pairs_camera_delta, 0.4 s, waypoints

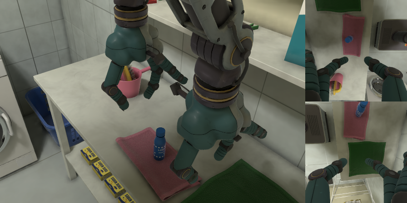R 132 153 688, 6 72 69, 78 -47 41, 68, tips 0 -49 231, 37 164 207, 0 47 234, -37 164 206. L -50 -16 845, 1 80 61, -79 38 -48, 60, tips 0 45 231, 37 -159 211, 0 -43 234, -37 -164 207. Camera 753, 1 -80 -60

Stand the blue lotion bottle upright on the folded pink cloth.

R: position x=+1 y=+0 z=+0 rotation rx=+0.1 ry=+0.1 rz=-0.1 grip=+1 thumb thumb_x=+0 thumb_y=+0 thumb_z=+0 index index_x=+0 index_y=+0 index_z=+0 middle middle_x=+0 middle_y=+0 middle_z=+0 ring ring_x=+0 ring_y=+0 ring_z=+1 | L: position x=-16 y=-11 z=-6 rotation rx=+0.0 ry=-0.6 rz=+0.9 grip=+1 thumb thumb_x=+0 thumb_y=+1 thumb_z=+0 index index_x=+0 index_y=-6 index_z=-6 middle middle_x=+0 middle_y=-1 middle_z=+0 ring ring_x=+0 ring_y=+0 ring_z=+0
